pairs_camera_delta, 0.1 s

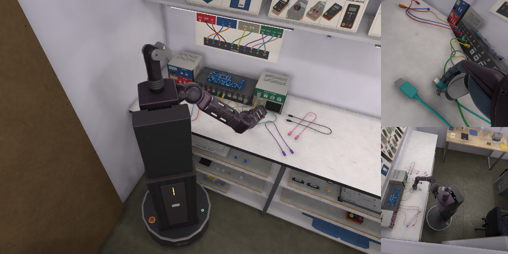R 337 -30 1745, -10 69 72, -51 -65 56, 13, tips 13 26 105, 17 53 105, 4 51 105, -10 52 102, -23 53 92. Base. Camera 2125, -3 -65 -76

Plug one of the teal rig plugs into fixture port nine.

position x=+3 y=+3 z=+1 rotation rx=+0.2 ry=+2.9 rz=+3.5 grip=-1 thumb thumb_x=+0 thumb_y=+1 thumb_z=+0 index index_x=+0 index_y=+0 index_z=+0 middle middle_x=+0 middle_y=-1 middle_z=+0 ring ring_x=+0 ring_y=-5 ring_z=+0 little little_x=+0 little_y=-5 little_z=+0 | base forward=+0 left=+0 turn_left=+0.0
